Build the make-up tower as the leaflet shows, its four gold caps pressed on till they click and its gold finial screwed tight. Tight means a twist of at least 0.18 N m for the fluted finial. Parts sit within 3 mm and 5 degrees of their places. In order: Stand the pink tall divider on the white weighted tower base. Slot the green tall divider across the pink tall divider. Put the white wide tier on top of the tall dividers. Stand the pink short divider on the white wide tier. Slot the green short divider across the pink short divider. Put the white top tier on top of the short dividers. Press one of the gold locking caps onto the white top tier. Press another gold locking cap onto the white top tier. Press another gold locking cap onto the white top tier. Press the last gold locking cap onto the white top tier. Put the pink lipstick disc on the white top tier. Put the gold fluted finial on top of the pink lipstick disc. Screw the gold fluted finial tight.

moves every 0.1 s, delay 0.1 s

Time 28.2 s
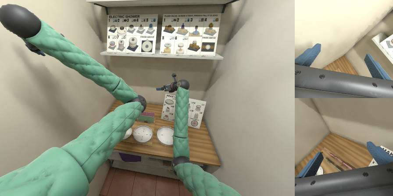C537 R536613435448546572582504556110e552670299 L387528389460548578581477555110e488597354

R479477486517503502500 L511493515489491513500
R479477486517503502500e492509481 L511493515489491512500e485528494
R480476486516504501500e510509484 L511493514490491512500e481526496
R479477485517504502500e507509484 L511493514490491512500e486521496
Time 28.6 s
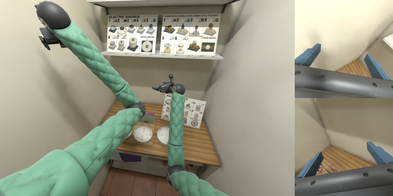C537 R526604429451525583585493552110e544675290 L392526397441551563574502567110e485606352

R480476484517503502500e504509485 L513492514490491512500e489516497
R479476484517503502500e499507486 L513491514490491512500
R480476484517503502500e502507488 L512492514490491512500
R479477484517503502500e507506491 L512492514489491512500
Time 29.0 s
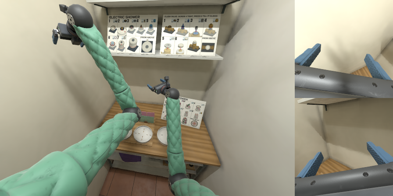C537 R517595424456503590588482544110e545680283 L396524403424547546561526575110e479613351

R480477484516503502500e506505493 L512491514489491512500
R483481486514502502500e502503494 L513491514490491512500
R487484488511502501500e506502498 L513491514490491512500
R493490493507501501500 L512490514489491512500
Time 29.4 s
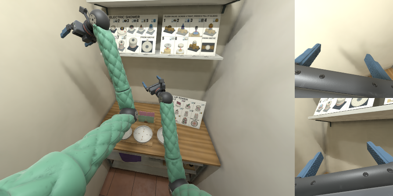C537 R508585417460480589590474535110e546682277 L402521411410536525542550576110e472616352

R499496497 L513490514489491512500
L514490514490491512500
L514490513490491511500
L512491510491493510500
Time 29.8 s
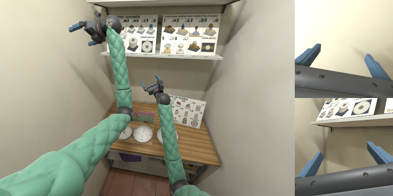C537 R507584416461476589591474533110e547683277 L407518417403524510523566572110e468615353

L509492507494495508500
L505495503497497504500
hold
hold
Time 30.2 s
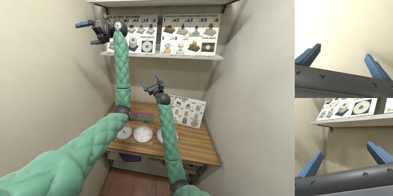C537 R507584416461476589591474533110e547683276 L411516421401513499509574566110e464614354

L502498498500500500500
L502498499
hold
R502498498
